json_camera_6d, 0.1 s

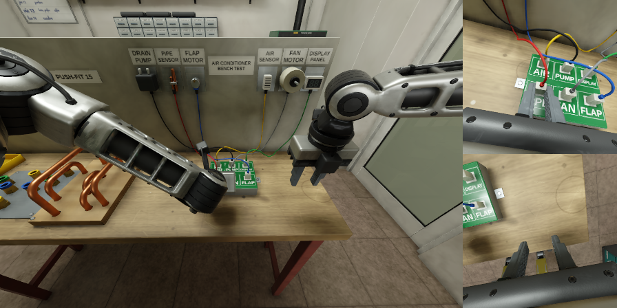R 179 64 377, 0 73 68, 100 -1 2, 41. L -47 71 483, -1 3 100, 100 -1 1, 17. Base. Head -2 38. Camera 1286, 0 -79 -61
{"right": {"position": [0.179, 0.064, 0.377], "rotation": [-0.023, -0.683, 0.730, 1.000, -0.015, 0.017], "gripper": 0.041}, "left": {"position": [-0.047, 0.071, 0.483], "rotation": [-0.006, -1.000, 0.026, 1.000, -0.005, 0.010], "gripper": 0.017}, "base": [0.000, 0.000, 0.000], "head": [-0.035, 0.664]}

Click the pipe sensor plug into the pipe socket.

{"right": {"position": [0.179, 0.063, 0.380], "rotation": [-0.022, -0.682, 0.731, 1.000, -0.014, 0.017], "gripper": 0.041}, "left": {"position": [-0.048, 0.074, 0.485], "rotation": [-0.005, -0.999, 0.036, 1.000, -0.005, 0.010], "gripper": 0.000}, "base": [0.000, 0.000, 0.000], "head": [-0.036, 0.664]}
